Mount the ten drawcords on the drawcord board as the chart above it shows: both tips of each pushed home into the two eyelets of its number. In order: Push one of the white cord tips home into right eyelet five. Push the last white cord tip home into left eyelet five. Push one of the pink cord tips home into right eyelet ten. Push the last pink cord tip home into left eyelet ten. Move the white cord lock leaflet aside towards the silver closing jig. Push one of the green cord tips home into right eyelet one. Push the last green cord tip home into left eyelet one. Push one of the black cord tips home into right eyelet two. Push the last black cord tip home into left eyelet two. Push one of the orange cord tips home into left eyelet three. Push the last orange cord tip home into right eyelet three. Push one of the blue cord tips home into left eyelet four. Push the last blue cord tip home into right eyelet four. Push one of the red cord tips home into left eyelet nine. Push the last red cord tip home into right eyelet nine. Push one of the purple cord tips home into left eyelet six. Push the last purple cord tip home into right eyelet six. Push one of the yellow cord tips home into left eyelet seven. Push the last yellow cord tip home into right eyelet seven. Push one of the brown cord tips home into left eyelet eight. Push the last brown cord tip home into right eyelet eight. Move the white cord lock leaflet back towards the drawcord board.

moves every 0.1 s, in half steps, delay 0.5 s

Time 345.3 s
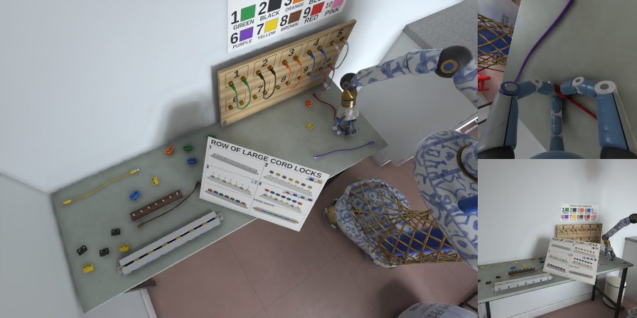C566 R636756394524584452462554575012t500486633i512506633m487506632e673645398

Rm506498496
Ri493497495m507497495
Rt500503499i492497495m508497495
R502506498i491497494m509497494
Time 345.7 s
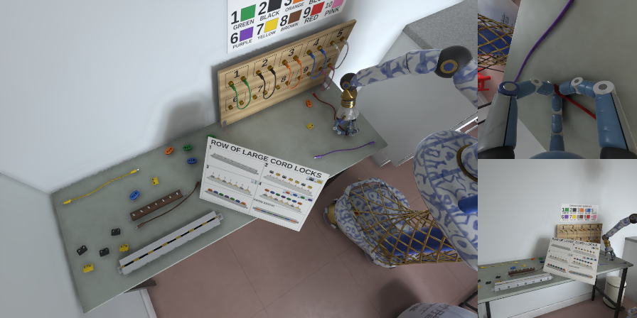C566 R636756394524584452462554575011t500486632i512505633m489505632e673646398

hold
R502504498
R502496498
R502488500500500500500t500501501i490497494
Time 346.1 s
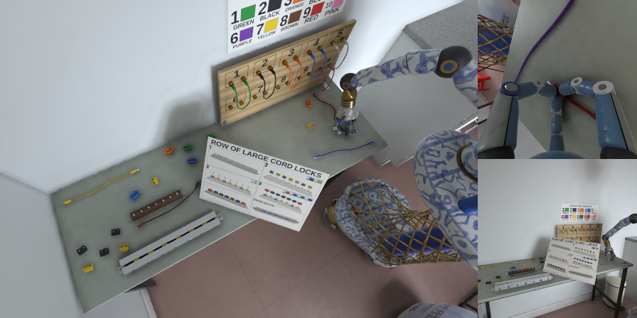C566 R636756394524584452462554575008t500489630i512505632m489505632e673646398

R498472502508500503500t500500502i491498495m509498495
R495460507517500508500t500499502i492499496m508499496
R495460507520500509500m508499495
R495468509520500509500i492499495
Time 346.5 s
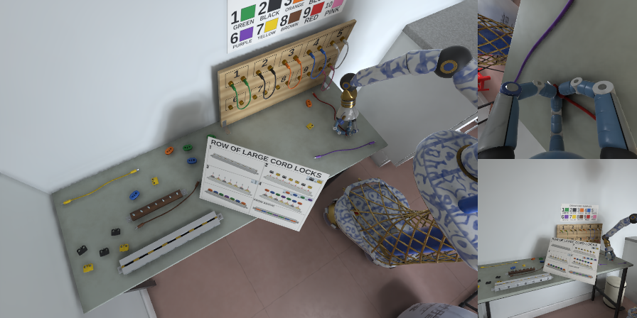C566 R636756394524584452462554575007t500490630i512505632m489505632e673645398

R497482505
R498492500504500501500t500499501
hold
Rm508499494
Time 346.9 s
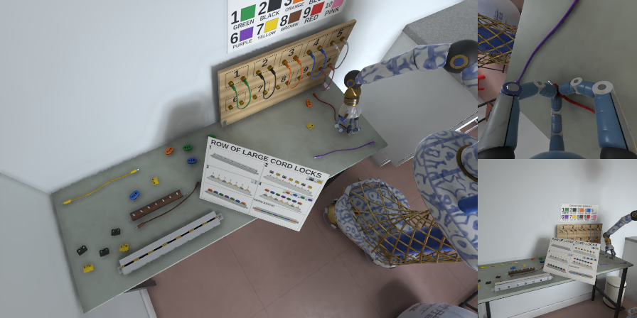C566 R635750395520590460460545580007t500490631i511505633m489505633e674635395

R502498500
R501490504501496504500t500499501
R501478508503490506500
R502456514503482510500
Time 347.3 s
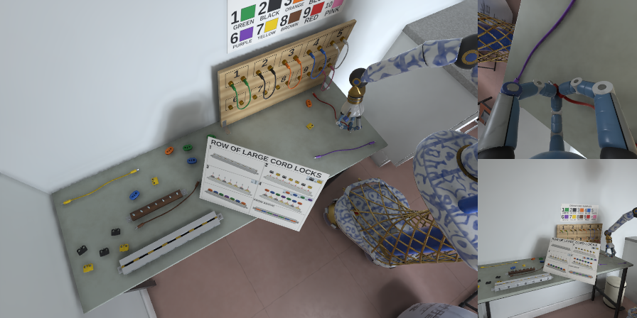C566 R635747396518592465459539582008t500489631i511505633m489505633e675631393

R501434520506474513500m509499494
R500412530509462519500
R502400538513450522500
R503398548518438526500i491499494
